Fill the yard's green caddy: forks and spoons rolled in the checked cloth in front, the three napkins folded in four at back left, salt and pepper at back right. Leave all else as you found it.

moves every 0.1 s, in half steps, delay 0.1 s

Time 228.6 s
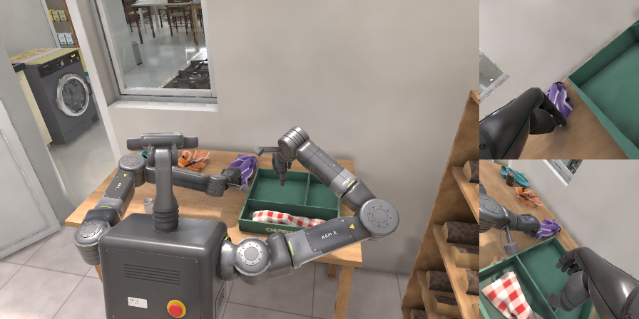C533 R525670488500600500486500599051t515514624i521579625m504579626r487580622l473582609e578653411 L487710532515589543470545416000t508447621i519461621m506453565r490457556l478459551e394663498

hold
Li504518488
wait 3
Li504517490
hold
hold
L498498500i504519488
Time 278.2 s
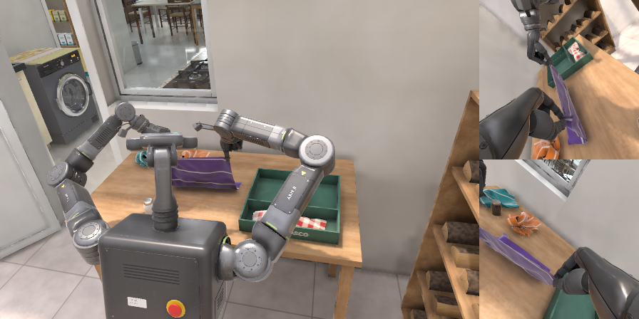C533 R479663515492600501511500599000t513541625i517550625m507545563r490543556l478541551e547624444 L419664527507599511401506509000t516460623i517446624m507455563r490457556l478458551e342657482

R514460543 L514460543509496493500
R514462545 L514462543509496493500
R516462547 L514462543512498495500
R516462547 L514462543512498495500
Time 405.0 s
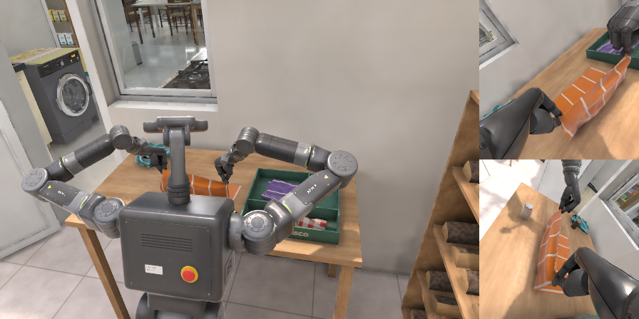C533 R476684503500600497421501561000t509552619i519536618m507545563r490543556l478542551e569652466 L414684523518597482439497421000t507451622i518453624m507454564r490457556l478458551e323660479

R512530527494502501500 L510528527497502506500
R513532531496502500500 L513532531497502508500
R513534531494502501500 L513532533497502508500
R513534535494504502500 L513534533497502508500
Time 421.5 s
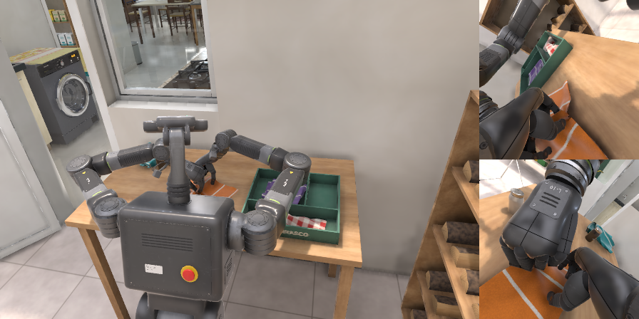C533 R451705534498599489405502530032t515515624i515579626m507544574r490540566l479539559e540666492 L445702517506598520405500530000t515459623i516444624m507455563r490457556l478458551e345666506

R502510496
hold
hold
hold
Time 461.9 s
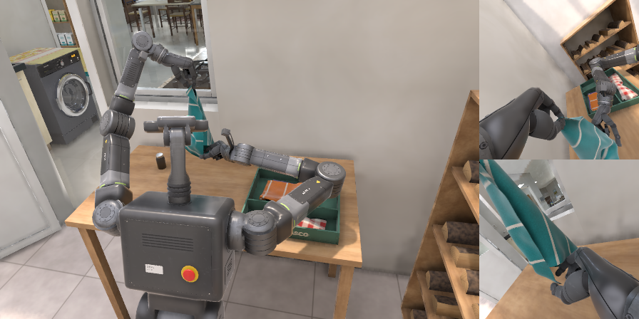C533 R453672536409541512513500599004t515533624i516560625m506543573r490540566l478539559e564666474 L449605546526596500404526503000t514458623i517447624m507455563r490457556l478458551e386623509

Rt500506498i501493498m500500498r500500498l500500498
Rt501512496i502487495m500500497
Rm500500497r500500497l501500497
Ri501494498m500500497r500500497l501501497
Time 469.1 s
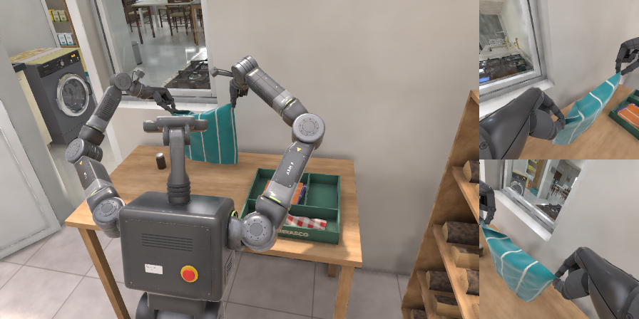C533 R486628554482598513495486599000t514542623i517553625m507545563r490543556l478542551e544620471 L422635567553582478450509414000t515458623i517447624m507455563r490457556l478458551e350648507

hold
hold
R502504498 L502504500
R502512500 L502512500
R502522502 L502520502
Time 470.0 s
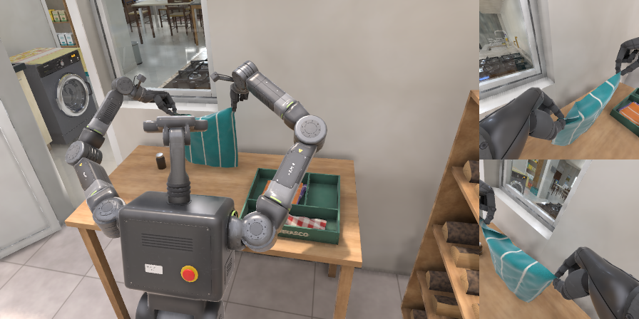C533 R487633555482598513495486599000t514542623i517553625m507545563r490543556l478542551e546622472 L422641568553582478450509414000t515458623i517447624m507455563r490457556l478458551e349651507

R499540484 L497540484
R496538472 L494536472
R494532458 L493532460
R492524449e524502480 L490526451e459516469
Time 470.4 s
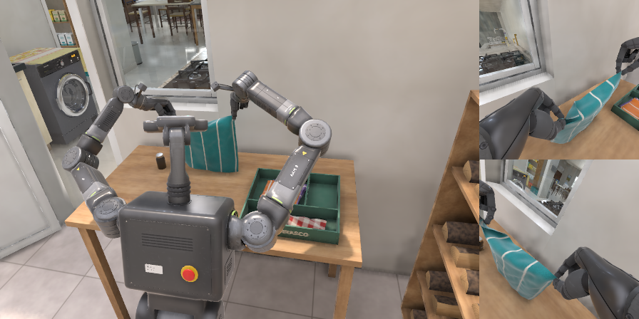C533 R486642552482598513495486599000t514542623i517553625m507545563r490543556l478542551e552626470 L421650565553582478451509414000t515458623i517447624m507455563r490457556l478458551e343658503

R491518443e522498476 L489522445
R489514441e520496476 L489516441
R491516441498498500500 L489516439
R489526445496494500500 L491524443
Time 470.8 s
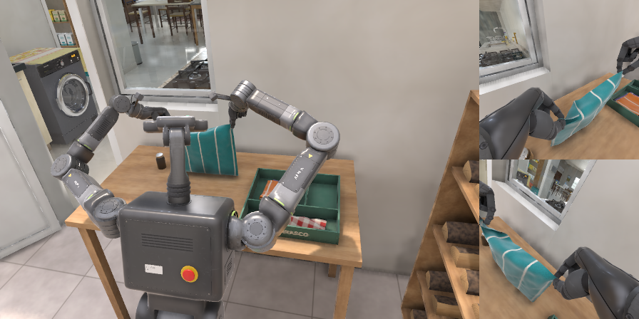C533 R484645543482598513495485599000t514542623i517553625m507545563r490543556l478542551e555626467 L419654557553582478451509413000t515458623i517447624m507455563r490457556l478458551e336660498

R492536449494490501500 L491536447498502502500
R492544453494488499500 L492542453496504504500
R492544453494488499500 L492544453
R492542453494488499500 L492542453498502504500
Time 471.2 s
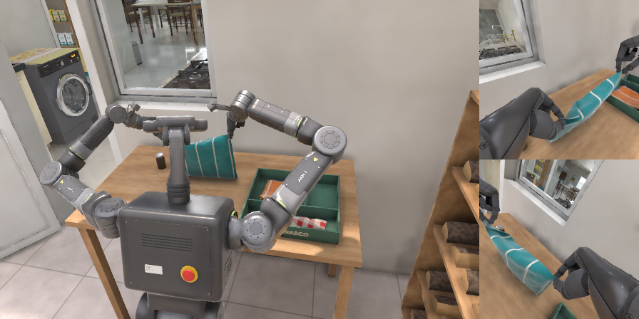C533 R482653532482598509488489599000t514542623i517553625m507545563r490543556l478542551e560629463 L417661545552582476449507414000t515458623i517447624m507455563r490457556l478458551e328663489

R492542453494488501500e519516488 L492540453498502504500
R492540456494488501500e517514489 L492540454498504504500
R492542458494488501500 L494540456498504504500
R493538460494488499500 L494538458
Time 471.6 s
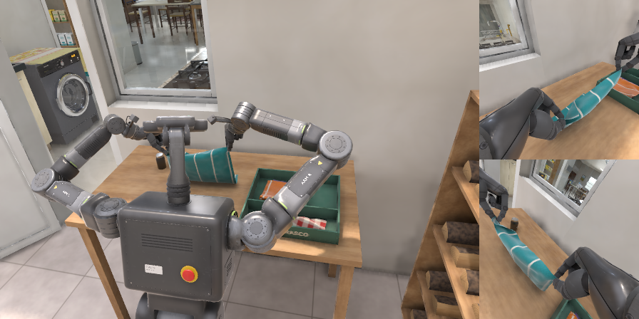C533 R480661524482598505482492598000t514542623i517553625m507545563r490543556l478542551e563631462 L416669538550583475448505415000t515458623i517447624m507455563r490457556l478458551e325665483

R492536458496490498500 L495536460498502502500
R493534460496490498500 L493534462498502502500
R495534464496490500500 L493532464498502504500
R495532468494490501500 L495530466498502504500
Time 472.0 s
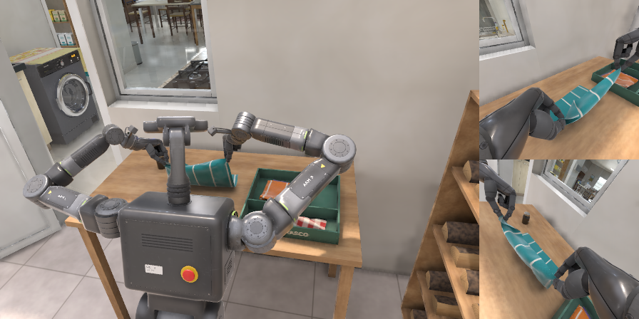C533 R479668517483598501475495597000t514542623i517553625m507545563r490543556l478542551e565634461 L414676530548584473447504415000t515458623i517447624m507455563r490457556l478458551e321666477

R495528468496492500500 L495528468
R495524470496494498500 L495524470498502502500
R496522472498494498500 L496522472498502502500
R496520476498494500500 L498520476498502502500
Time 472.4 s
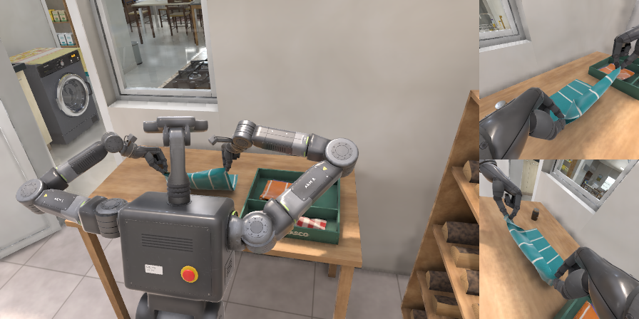C533 R477674511483598497469498595000t514542623i517553625m507545563r490543556l478542551e567637460 L413682524546584472446502416000t515458623i517447624m507455563r490457556l478458551e318667471

R496520478498494500500 L498518478
R498516482498496500500 L498514482i502510496
R499512484498496500500e502502498 L497512484500502502500
R499506490e502500498
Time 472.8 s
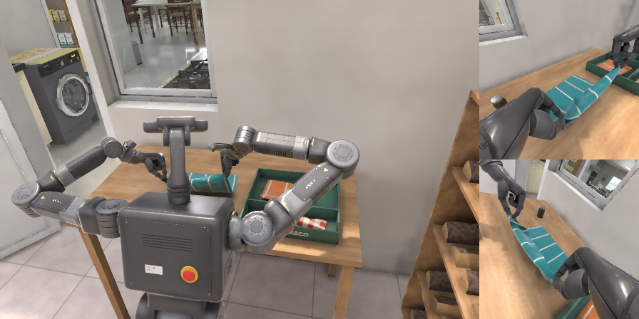C533 R477679506483598495466499594000t514542623i517553625m507545563r490543556l478542551e568638460 L412687520545584471445501416000t515458623i517447624m507455563r490457556l478458551e317667467

Re500494496
L502498498
hold
hold
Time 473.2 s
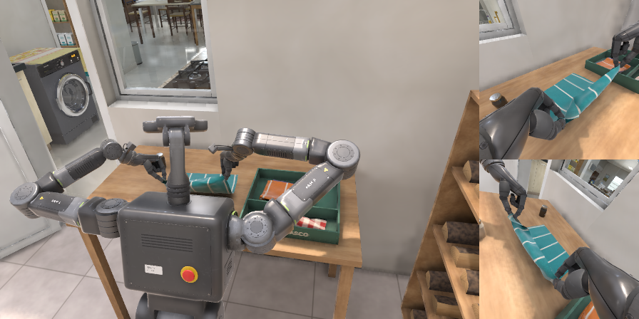C533 R476679506483598494465500594000t514542623i517553625m507545563r490543556l478542551e568638459 L412688519544585471445500417000t515458623i517447624m507455563r490457556l478458551e317667466

hold
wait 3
R503498508 L501498506
R504498518 L501496514
R505496532 L502496524
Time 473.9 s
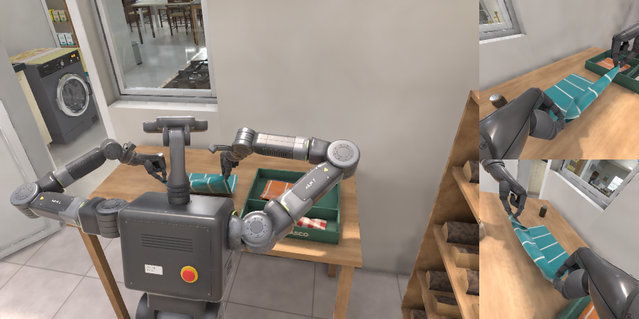C533 R476679506483598494465500594000t514542623i517553625m507545563r490543556l478542551e568638459 L412687520544585471445500417000t515458623i517447624m507455563r490457556l478458551e317667467

R505496540 L503494532
R504494548 L503494536
R506498552 L501496540500498502500
R506512550498502498500 L503506538503496508500e515498533
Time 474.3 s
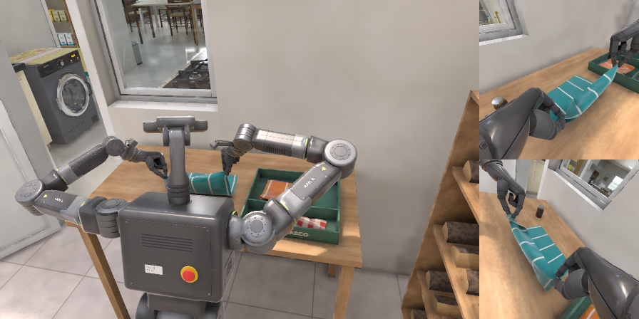C533 R477679514483598494465500594000t514542623i517553625m507545563r490543556l478542551e567639462 L412687525544585471444500417000t515458623i517447624m507455563r490457556l478458551e319667471

R506532544494506497500 L505518534503496514500
R506542542494508497500 L507526530504496518500
R507542540494510497500 L506528528504496518500
R508540542494510497500 L506526528505496518500
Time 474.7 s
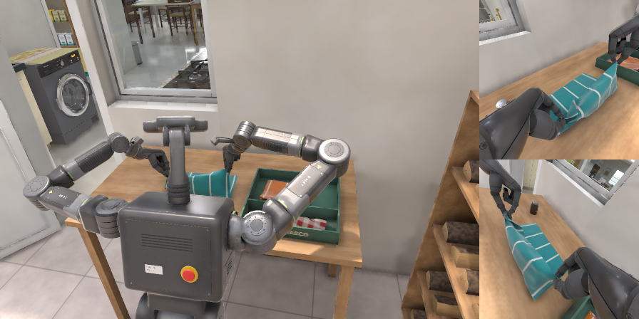C533 R478684523485598491468504595000t514542623i517553625m507545563r490543556l478542551e564641468 L413690533539588472446497416000t515458623i517447624m507455563r490457556l478458551e321667478

R507540540492508497500 L507524530505494518500
R507538540494508497500e480510526 L507524530505494516500
R505536540494508497500e478508526 L507522530503496516500
R505532540496508498500e478506524 L508520527503496516500
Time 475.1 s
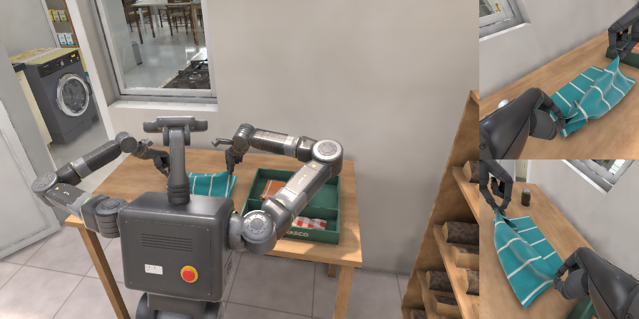C533 R479693532487598486474510596000t514542623i517553625m507545563r490543556l478542551e559644474 L413696540528593476450493414000t515458623i517447624m507455563r490457556l478458551e326668485

R505530538494506499500e478514526 L508520525503496516500
R507528536494506499500 L506518524503496516500
R507526534494506497500 L506516524503496514500
R507524532496506496500 L506514524503496512500
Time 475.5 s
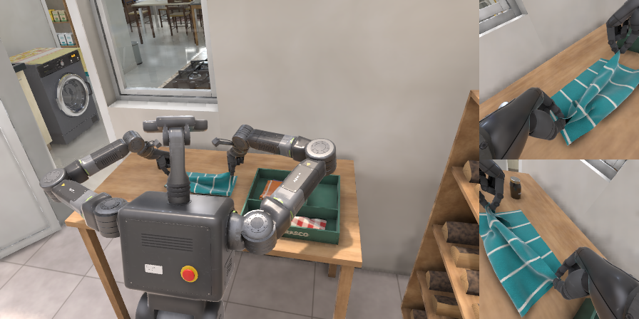C533 R480698539487598483478514596000t514542623i517553625m507545563r490543556l478542551e557646477 L414700544520595478453490413000t515458623i517447624m507455563r490457556l478458551e329668489

R505522530496506496500 L506512522505498512500
R504518528498506498500 L504512520503498512500
R504516526498506498500 L505510518503498510500
R506514524498504498500 L505508516503498510500
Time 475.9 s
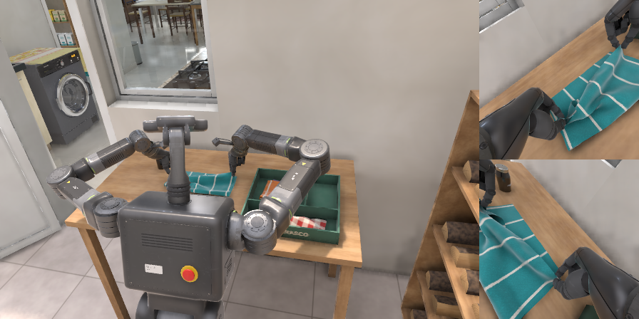C533 R481703545489597480482518597000t514542623i517553625m507545563r490543556l478542551e553648481 L414703549513597480455488411000t515458623i517447624m507455563r490457556l478458551e332669494

R504512520496504498500 L505506514503498508500
R503510516 L505506512503498508500
R503508514 L503504510
R503504508500502500500
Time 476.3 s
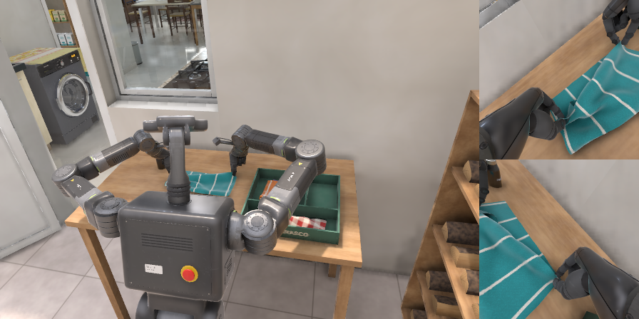C533 R481706549489597478485520597000t514542623i517553625m507545563r490543556l478542551e550650483 L415705553508598482457487411000t515458623i517447624m507455563r490457556l478458551e335669497

L500498502500500502500
hold
L502498498
hold
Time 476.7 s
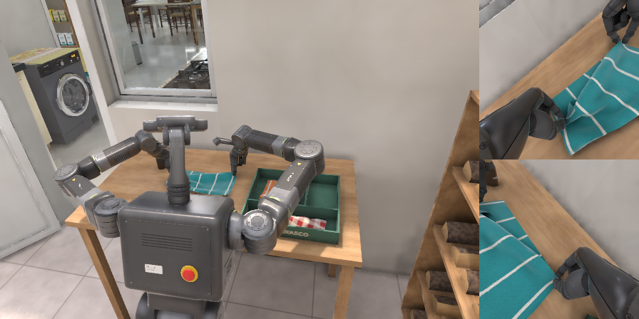C533 R481707550489597478485521597000t514542623i517553625m507545563r490543556l478542551e550650484 L415706554507598482457486411000t515458623i517447624m507455563r490457556l478458551e336669498

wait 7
R502496498 L500492498
R502494498 L502486500
R502490498 L502480502
R500490498 L504478504
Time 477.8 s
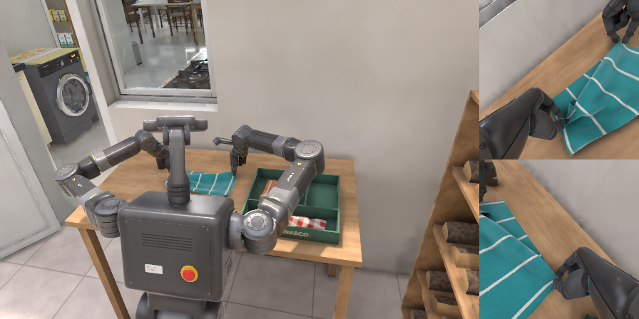C533 R481706550489597478485521597000t514542623i517553625m507545563r490543556l478542551e550650484 L415705554507598482457486411000t515458623i517447624m507455563r490457556l478458551e336668498

R500488498 L502476506
R500488498 L505474510
R502486498 L505476516
R502488498 L508480519
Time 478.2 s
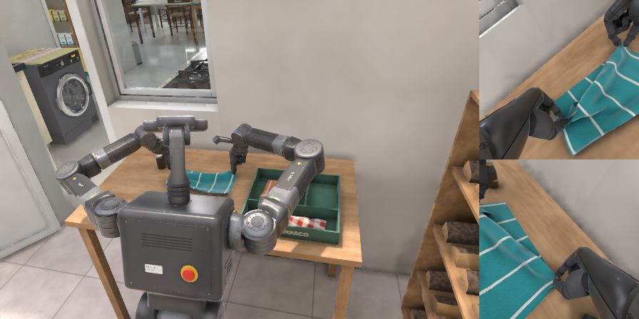C533 R481704551489597478485520597000t514542623i517553625m507545563r490543556l478542551e550650484 L415701555507598482458486411000t515458623i517447624m507455563r490457556l478458551e337668499

R502492496 L508488525
R501498494 L508494525
R499504494 L506506522
R499508492 L503514516
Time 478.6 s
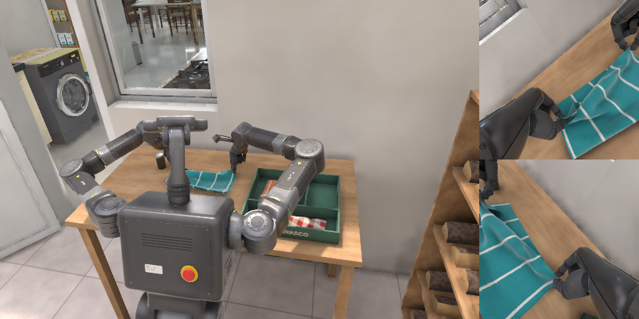C533 R481703550489597478485521597000t514542623i517553625m507545563r490543556l478542551e550649484 L416699560507598482457486411000t515458623i517447624m507455563r490457556l478458551e340667502

R499508492e500498500 L501522506
R501508492 L498522496e496504496
R499504494 L497520488
R499502492 L497514486
